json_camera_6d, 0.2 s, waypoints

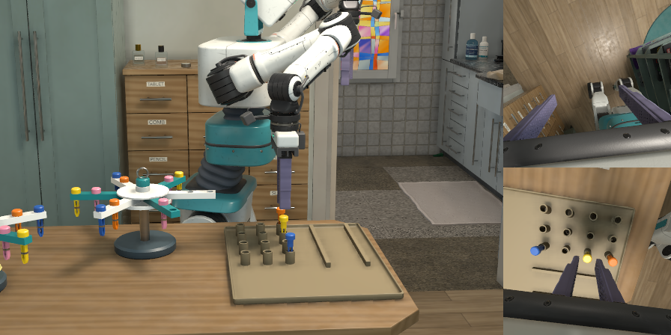R 73 76 1730, 0 97 25, -8 -25 97, 33. L 289 -272 2325, 0 97 25, -20 25 -95, 128. Base. Camera 620, 0 -97 -25
{"right": {"position": [0.073, 0.076, 1.730], "rotation": [-0.997, 0.022, -0.075, -0.078, -0.248, 0.965], "gripper": 0.033}, "left": {"position": [0.289, -0.272, 2.325], "rotation": [0.980, 0.048, -0.191, -0.197, 0.249, -0.948], "gripper": 0.128}, "base": [0.000, 0.000, 0.000]}

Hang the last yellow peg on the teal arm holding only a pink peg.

{"right": {"position": [0.073, 0.097, 1.736], "rotation": [-0.998, 0.018, -0.068, -0.070, -0.248, 0.966], "gripper": 0.034}, "left": {"position": [0.289, -0.272, 2.325], "rotation": [0.980, 0.048, -0.191, -0.197, 0.249, -0.948], "gripper": 0.128}, "base": [0.000, 0.000, 0.001]}
